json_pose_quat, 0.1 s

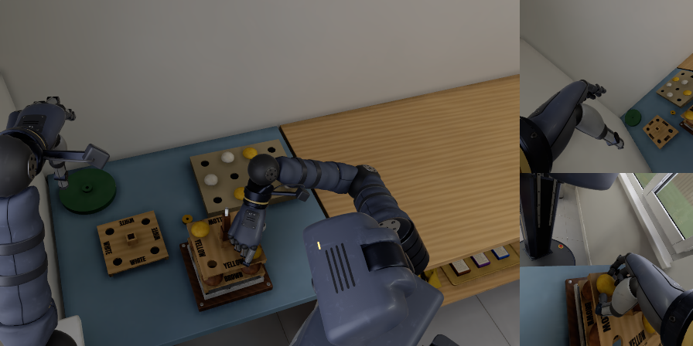R 357 -134 137, 0 0 -100, -37 93 0, 24, tips 16 19 107, 17 72 108, 6 45 65, -10 43 57, -21 41 52. L 550 140 594, 24 -24 -94, -67 67 -34, 96, tips 15 12 123, 21 -106 124, 4 -106 125, -13 -107 122, -28 -104 102. Base. Camera -2 390 1199, 36 -53 -77, -78 -63 7
{"right": {"position": [0.357, -0.134, 0.137], "rotation": [0.001, 0.191, -0.982, -0.001], "gripper": 0.024, "thumb": [0.016, 0.019, 0.107], "index": [0.017, 0.072, 0.108], "middle": [0.006, 0.045, 0.065], "ring": [-0.010, 0.043, 0.057], "little": [-0.021, 0.041, 0.052]}, "left": {"position": [0.550, 0.140, 0.594], "rotation": [0.066, -0.377, 0.910, -0.157], "gripper": 0.096, "thumb": [0.015, 0.012, 0.123], "index": [0.021, -0.106, 0.124], "middle": [0.004, -0.106, 0.125], "ring": [-0.013, -0.107, 0.122], "little": [-0.028, -0.104, 0.102]}, "base": [0.000, 0.000, 0.000]}

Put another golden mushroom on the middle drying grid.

{"right": {"position": [0.357, -0.133, 0.134], "gripper": 0.009, "thumb": [0.016, 0.022, 0.106], "index": [0.018, 0.065, 0.106], "middle": [0.006, 0.045, 0.064], "ring": [-0.010, 0.042, 0.057]}}
